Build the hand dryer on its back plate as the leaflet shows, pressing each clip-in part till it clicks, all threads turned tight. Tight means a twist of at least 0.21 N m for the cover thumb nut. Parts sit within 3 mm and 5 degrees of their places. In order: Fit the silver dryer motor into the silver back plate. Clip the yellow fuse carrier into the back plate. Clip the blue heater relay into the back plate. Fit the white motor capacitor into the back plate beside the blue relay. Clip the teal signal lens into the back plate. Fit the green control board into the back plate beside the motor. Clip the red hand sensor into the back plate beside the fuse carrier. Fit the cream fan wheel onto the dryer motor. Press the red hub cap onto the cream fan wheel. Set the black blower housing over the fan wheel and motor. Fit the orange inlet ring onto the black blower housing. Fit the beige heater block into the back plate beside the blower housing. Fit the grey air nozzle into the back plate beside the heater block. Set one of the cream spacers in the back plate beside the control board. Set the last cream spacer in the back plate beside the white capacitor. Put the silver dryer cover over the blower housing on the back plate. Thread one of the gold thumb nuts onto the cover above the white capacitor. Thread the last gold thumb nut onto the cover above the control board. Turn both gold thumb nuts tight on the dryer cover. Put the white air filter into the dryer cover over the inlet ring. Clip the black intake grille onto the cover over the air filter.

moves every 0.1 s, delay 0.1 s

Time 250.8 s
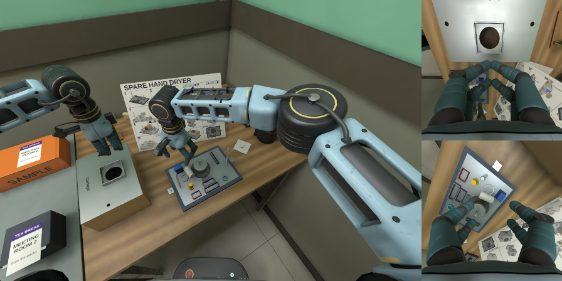C551 R468620334499600497410500543057t519463631i519537631m481536631r481463631e536549302 L418604330500600500451500587000t519505630i519492631m481493630r481507630e375547267

R508518501475520515500
R510523501471525521500
R511526500469527524500
R511526500471527526500
R511525499474526527500
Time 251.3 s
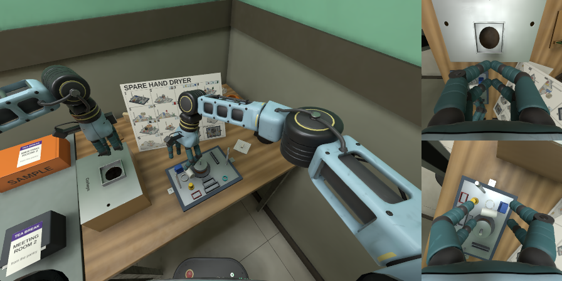C551 R470628333468588466428500569057t519463631i519537631m481536631r481463631e545564302 L418604330500600500451500587000t519505630i519492631m481493630r481507630e375547267

R509521499479523524500
R508517499485518520500
R506511499490512514500
hold
hold
